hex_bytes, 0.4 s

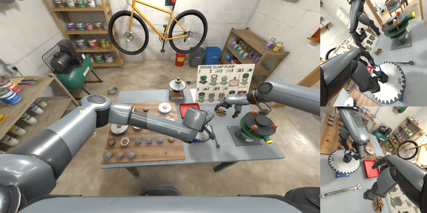R 357 500 376, 0 100 0, -80 0 60, 52, tips 17 0 124, 28 93 125, 6 44 75, -13 40 67. L 234 542 324, 9 99 10, -72 13 -68, 21, tips 17 -20 108, 26 -71 110, 6 -45 64, -14 -43 56. Base. Head 0 50. Camera 707, 0 77 64, 100 0 0

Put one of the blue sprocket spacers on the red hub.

8008008008008008007548008008008008008008008008008008008007FB80C84880680B804F00800800800800800800800800800800800800800800800800800
